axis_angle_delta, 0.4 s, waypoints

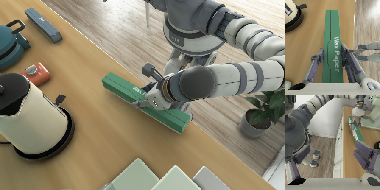R 284 -100 1133, -2 79 -61, 99 11 11, 120. L 472 196 976, 12 -64 -76, -98 -18 0, 44. Camera 675 460 1449, -36 -47 -81, -74 68 -6

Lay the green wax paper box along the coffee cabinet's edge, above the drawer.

right position: 0.0 0.0 0.0; rotation: -0.67 -0.73 -0.10 0.1; gripper: 12.0
left position: -4.0 9.4 -1.2; rotation: 0.04 0.01 -1.00 8.8; gripper: 4.2
